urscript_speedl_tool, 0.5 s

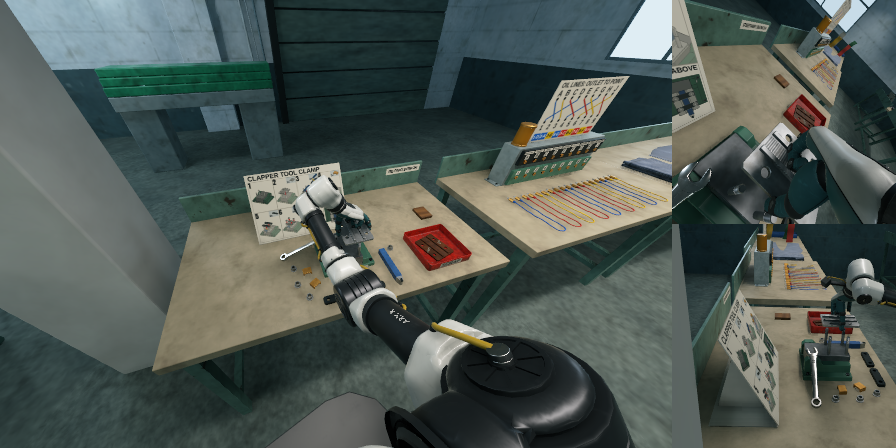R 44 541 604, -3 100 -2, 89 4 46, 58, tips 14 7 125, 21 42 63, 2 118 125, -15 115 119, -20 38 55. Base. Camera 1568, 0 65 76, 100 0 0

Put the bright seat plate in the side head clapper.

speedl(in_tool([0.015, -0.028, 0.031, 0.00, 0.01, -0.04]), a=5)
rq_move(140)
set_thumb([0.000, 0.000, 0.000])
set_index([0.000, 0.000, 0.000])
set_middle([0.000, 0.000, 0.000])
set_ring([0.000, 0.000, 0.000])
set_little([0.000, 0.000, 0.000])
set_base([0.000, 0.000, 0.000])
